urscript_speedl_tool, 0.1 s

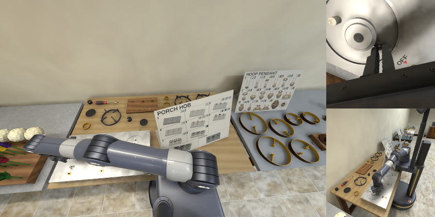R -538 698 156, 1 100 0, 83 -1 -55, 9. Base. Camera 778, 0 81 59, 100 0 0

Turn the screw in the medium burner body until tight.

speedl(in_tool([0.003, 0.012, -0.001, 0.02, -0.03, -1.70]), a=5)
rq_move(230)
set_base([0.000, 0.000, 0.00])
